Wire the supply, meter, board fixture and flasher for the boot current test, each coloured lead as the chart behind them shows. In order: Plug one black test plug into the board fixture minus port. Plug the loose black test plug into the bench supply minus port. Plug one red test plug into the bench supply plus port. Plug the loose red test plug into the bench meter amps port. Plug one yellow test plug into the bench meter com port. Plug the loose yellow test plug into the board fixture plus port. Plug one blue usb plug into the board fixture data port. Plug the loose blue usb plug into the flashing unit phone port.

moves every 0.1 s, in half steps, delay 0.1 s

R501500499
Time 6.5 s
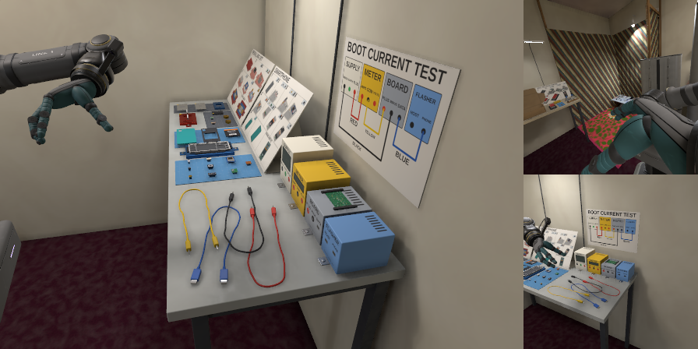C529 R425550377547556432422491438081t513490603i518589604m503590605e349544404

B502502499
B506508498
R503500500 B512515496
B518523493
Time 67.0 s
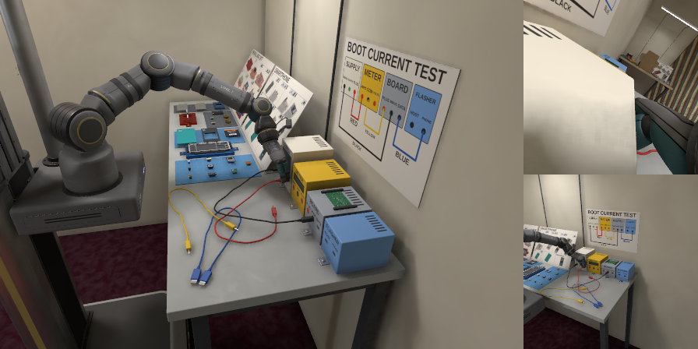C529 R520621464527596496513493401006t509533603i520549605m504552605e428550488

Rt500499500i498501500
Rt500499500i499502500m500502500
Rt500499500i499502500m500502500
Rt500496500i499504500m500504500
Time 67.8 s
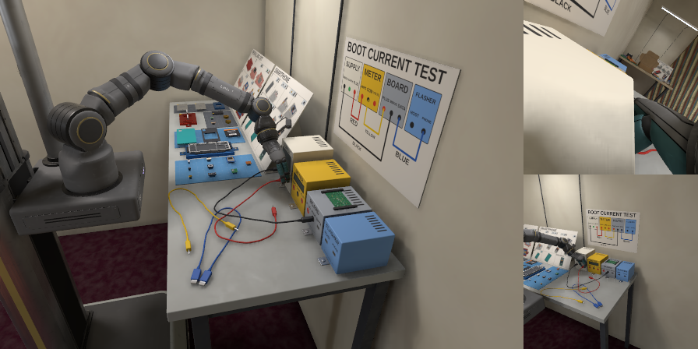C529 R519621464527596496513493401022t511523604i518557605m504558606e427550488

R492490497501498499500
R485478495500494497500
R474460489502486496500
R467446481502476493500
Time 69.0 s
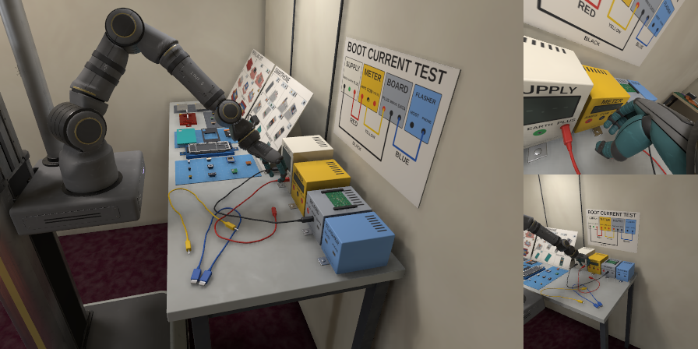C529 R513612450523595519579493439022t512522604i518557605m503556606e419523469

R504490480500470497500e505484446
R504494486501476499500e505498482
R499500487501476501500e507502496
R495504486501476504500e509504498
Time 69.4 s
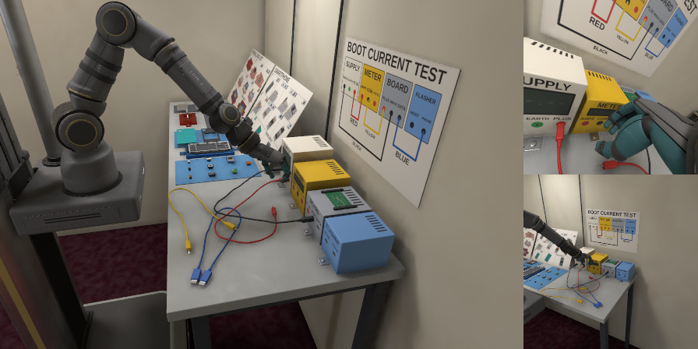C529 R513610447521595524589491455022t512522604i518557605m503556606e420518457

R497502484501478504500e509504498
R498502477501472501500e516510499
R499506463500454500500e534524505
R500516446500442500500e556542506
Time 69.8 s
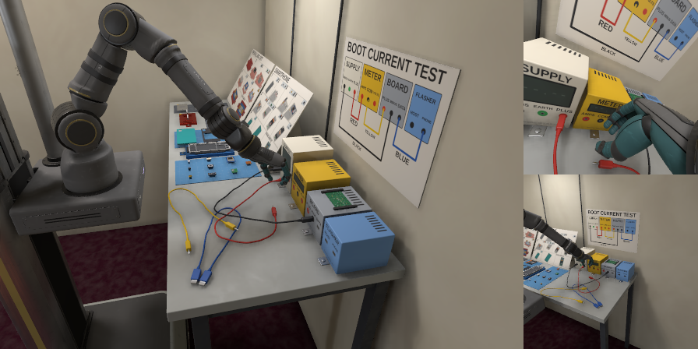C529 R512611444515595527595493470022t512522604i518557605m503556606e422519456

R498530435500444500500e573562512
R496536436500456500500e576576518
R497532449501472499500e563572522
R497522467500482500500e543556518
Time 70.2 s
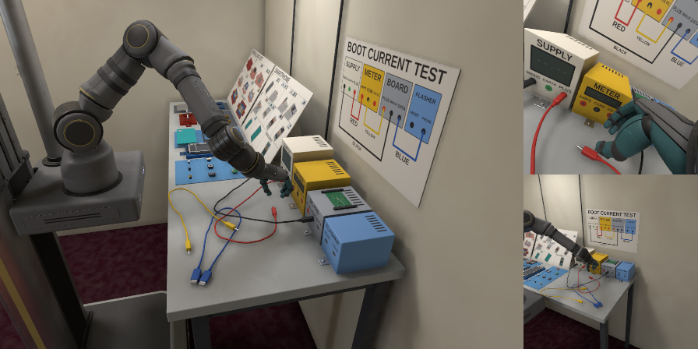C529 R512616433506595530600493501022t512522604i518557605m503556606e433528459

R499512484e522532510
hold
hold
hold
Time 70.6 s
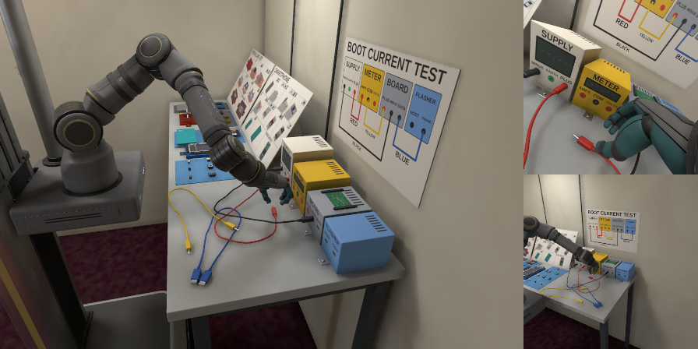C529 R511618430504595530600493507022t512522604i518557605m503556606e439536461

R500512506e504514513
R499526514501502499500e510530526
R500546521e515548540
R499556523500502500500e518562543
R499554517e514558536
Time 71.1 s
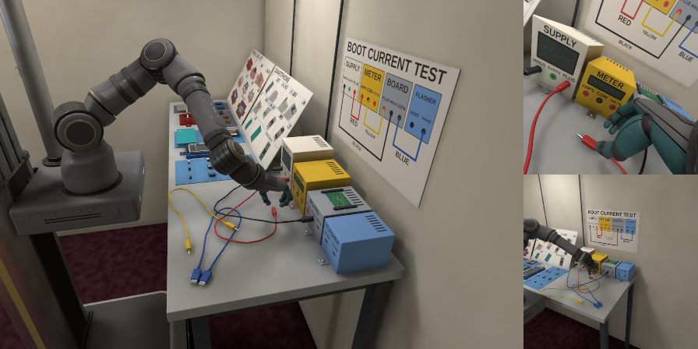C529 R511624433505595531600493506022t512522604i518557605m503556606e441543467

R499542511e512546522
R500524503e507526510
hold
Rm500501500
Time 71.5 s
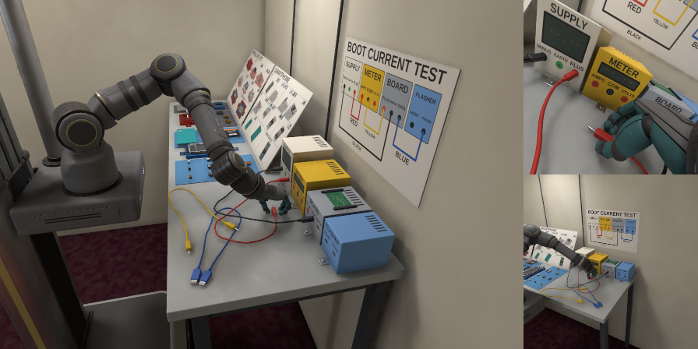C529 R511630435505595531600493505022t512522604i518557605m504556605e442549469

hold
hold
Rt500504500i500495500m500496500
hold
Rt500504500i500495500m500496500
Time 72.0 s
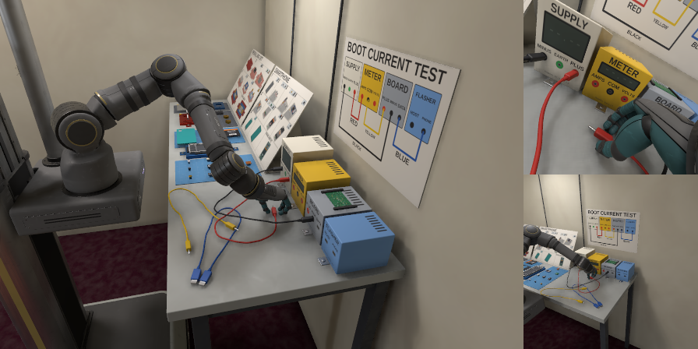C529 R511630435505595531600493505019t513524604i518554605m504555605e442549470

Rt500504500i500495500m500496500
Rt500504500i500495500m500496501
Rt500504500i500494500
Rt500499500i500499500m500496501
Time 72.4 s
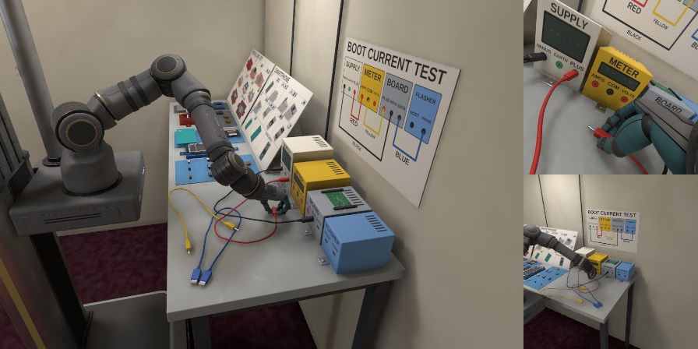C529 R512630435505595531600493505011t513527605i518549606m504551605e442549470

Rm500495500
Rm500495500
Rm500495500
Rt500507498i499495498m500499499
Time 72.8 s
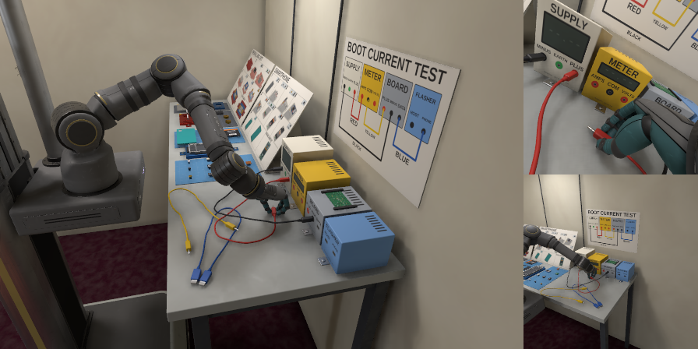C529 R512630435506595531600492505011t513525605i518549606m504548605e442549470

Rt501516495i499489496m500497498
Rt502524491i499485494m500495497
Rt503523491i499485494m500493498
Rm500493497
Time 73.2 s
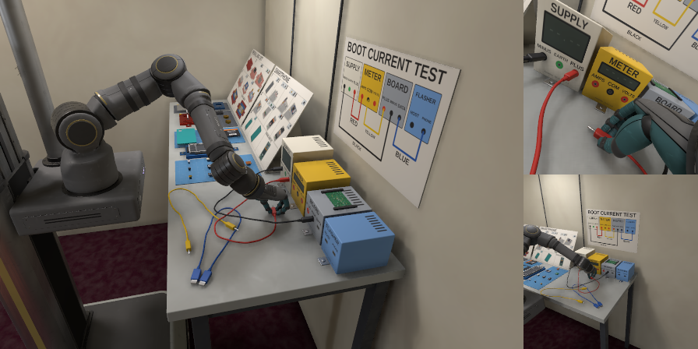C529 R512630435505595531600493505007t513528604i519547605m504548604e442549470

hold
Ri498485493
hold
hold
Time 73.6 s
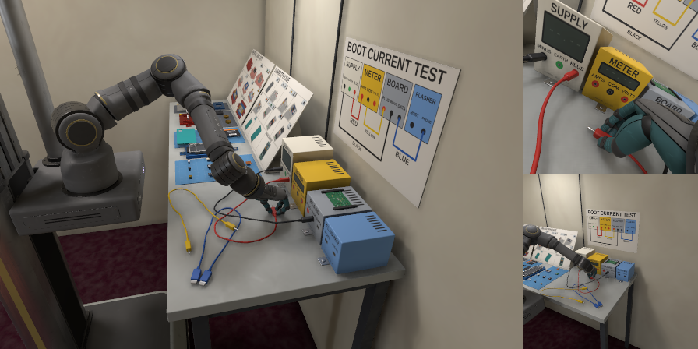C529 R512630435505595531600493505007t513528604i520546605m504548604e442549470

hold
Rt504522491i496490496m500494498
hold
hold
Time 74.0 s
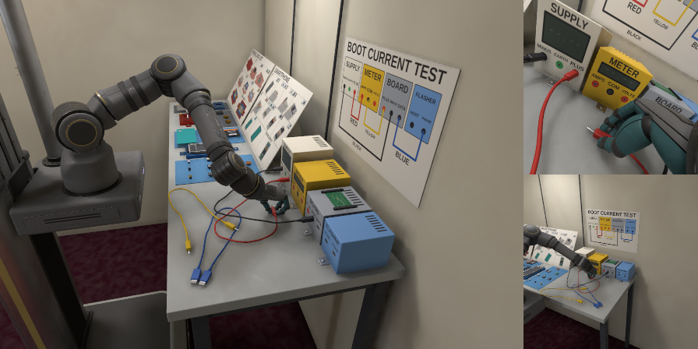C529 R511630435505595531600493505007t513528604i520547605m504548604e442549470

Ri498488495
hold
Rt503521491m500496498
hold
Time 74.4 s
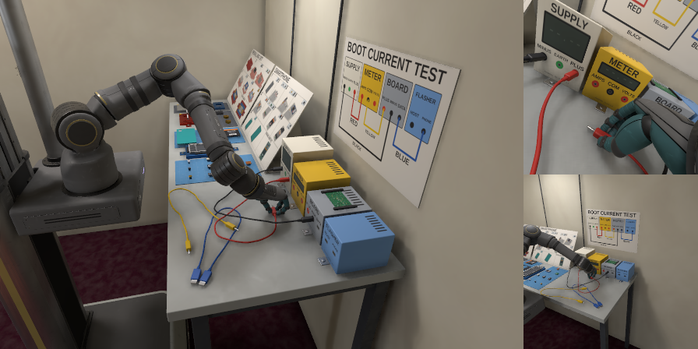C529 R511630435505595531600493505007t513529604i520547606m504548605e442549470

hold
hold
R500490500497504500500
R499472501494506500500
R499442501490512498500
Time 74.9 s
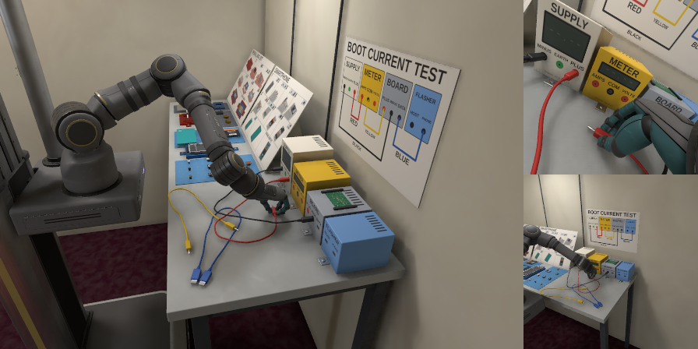C529 R511630435505595530600493505007t513529604i520547606m504549605e442549470

R497422503486518496500
R494420508482536492500i498489496
R491434514482552489500
R486460521484566488500
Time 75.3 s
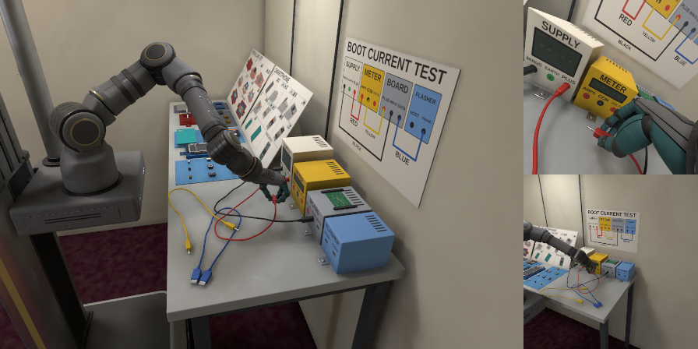C529 R511618435511597522599490494007t513529604i520548606m504550605e434541476

R485484522487572485500
R483500523492576485500
R483506520498578486500
R485506522505578487500
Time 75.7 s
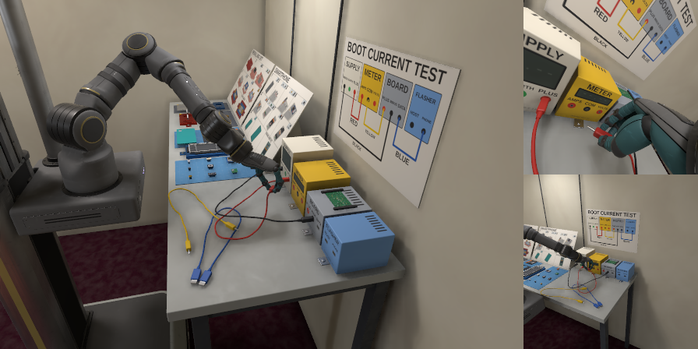C529 R509614439524597506587481455007t513530604i520548606m504550605e418538487

R488502522511578488500
R492500524516576491500
R497506527520574495500e523488469
R515522535521564500500e538524500
